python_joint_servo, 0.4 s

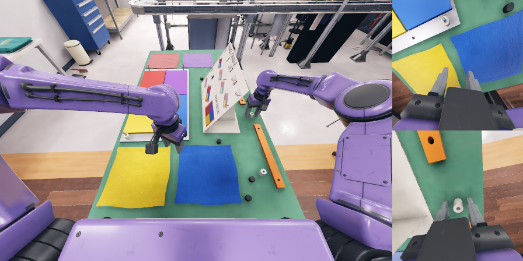R joints 117 26 29 66 -22 -74 33, 622 -307 24, 0 0 -100, 3 -100 0, 44. L joints 140 33 58 126 -32 -81 68, 355 82 141, -1 0 -100, -49 -87 0, 44. Torso joints 656. Base. Head 0 54. Camera 123 0 562, 58 0 -81, 0 -100 0
right.servo_j([2.037, 0.457, 0.502, 1.148, -0.390, -1.286, 0.572])
right.gripper.move(0.044)
left.servo_j([2.436, 0.568, 1.020, 2.195, -0.557, -1.419, 1.193])
left.gripper.move(0.044)
torso.move(0.656)
base.move(0.000, 0.000, 0.000)
head.move(0.002, 0.949)

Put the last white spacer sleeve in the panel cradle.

right.servo_j([2.036, 0.457, 0.503, 1.146, -0.388, -1.287, 0.571])
right.gripper.move(0.000)
